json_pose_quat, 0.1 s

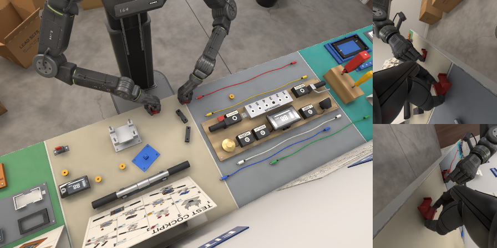R 403 -68 13, 50 -1 -87, 2 100 0, 11, tips 13 22 104, 14 56 105, 5 37 56, -8 34 50, -17 33 46. L 409 89 12, 49 -7 -87, 14 99 0, 11, tips 12 -23 104, 13 -57 105, 6 -37 56, -8 -33 50, -18 -33 46. Base. Camera 862 -229 1015, -32 25 -92, 43 90 9
{"right": {"position": [0.403, -0.068, 0.013], "rotation": [0.259, 0.012, 0.966, -0.002], "gripper": 0.011, "thumb": [0.013, 0.022, 0.104], "index": [0.014, 0.056, 0.105], "middle": [0.005, 0.037, 0.056], "ring": [-0.008, 0.034, 0.050], "little": [-0.017, 0.033, 0.046]}, "left": {"position": [0.409, 0.089, 0.012], "rotation": [0.257, 0.069, 0.964, -0.019], "gripper": 0.011, "thumb": [0.012, -0.023, 0.104], "index": [0.013, -0.057, 0.105], "middle": [0.006, -0.037, 0.056], "ring": [-0.008, -0.033, 0.050], "little": [-0.018, -0.033, 0.046]}, "base": [0.000, 0.000, 0.000]}

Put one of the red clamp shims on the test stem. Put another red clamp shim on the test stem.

{"right": {"position": [0.403, -0.068, 0.016], "gripper": 0.000, "thumb": [0.017, 0.050, 0.093], "index": [0.017, 0.029, 0.094], "middle": [0.005, 0.037, 0.055], "ring": [-0.008, 0.034, 0.048], "little": [-0.017, 0.033, 0.044]}, "left": {"position": [0.410, 0.089, 0.016], "gripper": 0.000, "thumb": [0.016, -0.049, 0.094], "index": [0.017, -0.030, 0.094], "middle": [0.006, -0.037, 0.055], "ring": [-0.008, -0.034, 0.049], "little": [-0.018, -0.033, 0.044]}}
